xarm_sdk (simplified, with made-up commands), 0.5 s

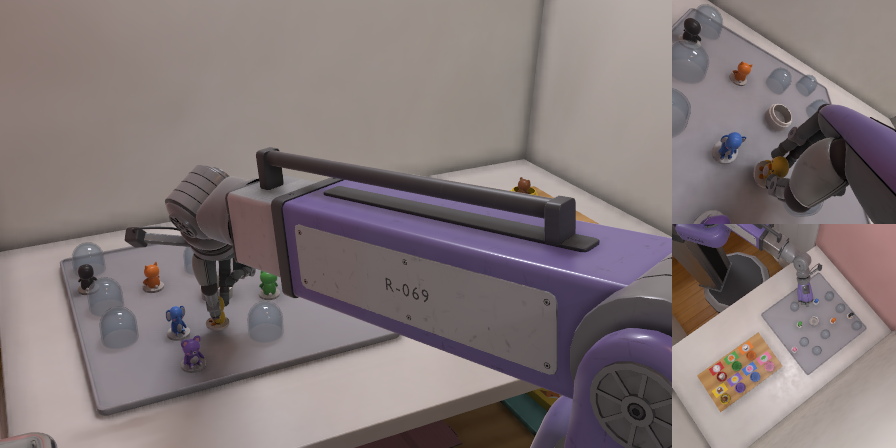R 637 -238 61, 0 0 -100, 49 -87 0, 15, tips 15 30 122, 24 61 123, 7 59 123, -8 30 73, -17 31 64. Base. Camera 60 447 605, 44 -78 -43, -87 -49 0
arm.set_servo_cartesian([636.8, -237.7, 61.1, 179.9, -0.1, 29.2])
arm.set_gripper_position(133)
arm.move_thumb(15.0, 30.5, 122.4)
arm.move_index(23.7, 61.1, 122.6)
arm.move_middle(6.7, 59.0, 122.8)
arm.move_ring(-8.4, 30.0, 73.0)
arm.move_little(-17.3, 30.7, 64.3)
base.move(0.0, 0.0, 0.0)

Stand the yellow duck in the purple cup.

arm.set_servo_cartesian([605.6, -323.5, 107.6, 180.0, -0.1, 29.1])
arm.set_gripper_position(0)
arm.move_thumb(15.8, 39.3, 119.8)
arm.move_index(22.9, 56.8, 121.5)
arm.move_middle(6.5, 55.2, 121.4)
arm.move_ring(-8.3, 29.5, 67.3)
arm.move_little(-16.1, 30.8, 61.7)
base.move(0.1, 0.0, 0.0)
